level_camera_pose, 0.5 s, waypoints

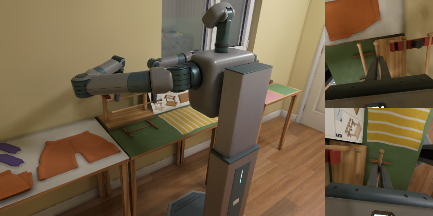R -48 661 1471, 0 100 0, 57 0 -82, 11. L -284 608 1377, -12 98 18, -55 -22 81, 10. Base. Camera 1622, 1 44 90, 100 -2 0
R488665618500600500557500418011 L429652594488598518445478581010 B500500500

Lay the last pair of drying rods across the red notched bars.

R481644628500600500556500417000 L416636614488598519445478580000
